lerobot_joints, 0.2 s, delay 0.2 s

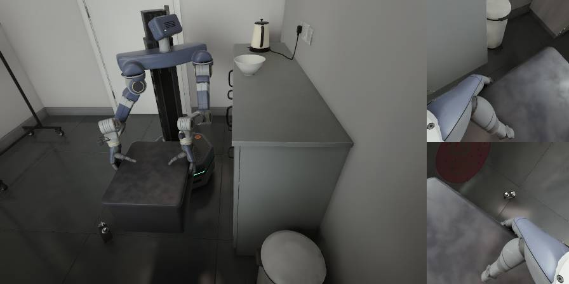R joints 87 37 -63 106 43 -102 113, 427 -378 553, 51 56 -65, -19 -67 -72, 96, tips 15 -12 123, 21 106 124, 4 107 125, -13 107 122, -28 104 102. L joints -28 44 -12 68 4 -83 101, 553 -145 545, 4 -71 -70, -62 -57 54, 96, tips 15 10 123, 21 -109 123, 4 -109 124, -12 -107 121, -28 -104 102. Torso joints 235. Camera 1431 -327 1353, -74 32 -59, 42 91 -4
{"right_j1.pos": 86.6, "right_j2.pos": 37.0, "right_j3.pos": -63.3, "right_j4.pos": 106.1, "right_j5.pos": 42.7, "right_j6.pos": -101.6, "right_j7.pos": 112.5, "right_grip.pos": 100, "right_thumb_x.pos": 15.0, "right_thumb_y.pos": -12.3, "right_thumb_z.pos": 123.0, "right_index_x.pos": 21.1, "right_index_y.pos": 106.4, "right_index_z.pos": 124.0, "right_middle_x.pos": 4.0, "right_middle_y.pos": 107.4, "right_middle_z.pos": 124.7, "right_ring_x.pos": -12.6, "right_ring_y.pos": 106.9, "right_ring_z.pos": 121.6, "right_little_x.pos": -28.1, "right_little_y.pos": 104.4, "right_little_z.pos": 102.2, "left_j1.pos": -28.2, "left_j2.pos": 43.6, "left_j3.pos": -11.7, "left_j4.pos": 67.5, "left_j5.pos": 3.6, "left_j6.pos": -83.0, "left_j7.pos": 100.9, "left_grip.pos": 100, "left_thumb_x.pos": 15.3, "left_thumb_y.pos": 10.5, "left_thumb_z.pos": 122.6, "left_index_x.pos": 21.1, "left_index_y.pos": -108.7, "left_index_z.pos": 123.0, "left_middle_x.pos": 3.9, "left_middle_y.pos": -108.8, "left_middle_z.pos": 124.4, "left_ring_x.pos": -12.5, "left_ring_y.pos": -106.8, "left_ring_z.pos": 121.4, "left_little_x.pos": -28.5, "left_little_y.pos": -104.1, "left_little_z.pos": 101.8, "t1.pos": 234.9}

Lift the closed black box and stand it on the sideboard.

{"right_j1.pos": 86.7, "right_j2.pos": 34.5, "right_j3.pos": -64.0, "right_j4.pos": 105.9, "right_j5.pos": 44.7, "right_j6.pos": -98.9, "right_j7.pos": 111.2, "right_grip.pos": 93, "right_thumb_x.pos": 14.9, "right_thumb_y.pos": -12.0, "right_thumb_z.pos": 123.1, "right_index_x.pos": 21.1, "right_index_y.pos": 81.4, "right_index_z.pos": 128.9, "right_middle_x.pos": 4.1, "right_middle_y.pos": 75.5, "right_middle_z.pos": 124.8, "right_ring_x.pos": -12.6, "right_ring_y.pos": 103.8, "right_ring_z.pos": 122.1, "right_little_x.pos": -28.2, "right_little_y.pos": 104.3, "right_little_z.pos": 102.2, "left_j1.pos": -29.4, "left_j2.pos": 43.0, "left_j3.pos": -11.8, "left_j4.pos": 67.2, "left_j5.pos": 6.6, "left_j6.pos": -80.9, "left_j7.pos": 100.9, "left_grip.pos": 93, "left_thumb_x.pos": 13.3, "left_thumb_y.pos": 6.4, "left_thumb_z.pos": 123.7, "left_index_x.pos": 21.9, "left_index_y.pos": -91.8, "left_index_z.pos": 128.1, "left_middle_x.pos": 4.1, "left_middle_y.pos": -73.7, "left_middle_z.pos": 124.5, "left_ring_x.pos": -11.6, "left_ring_y.pos": -93.1, "left_ring_z.pos": 124.0, "left_little_x.pos": -28.5, "left_little_y.pos": -104.1, "left_little_z.pos": 101.8, "t1.pos": 276.9}
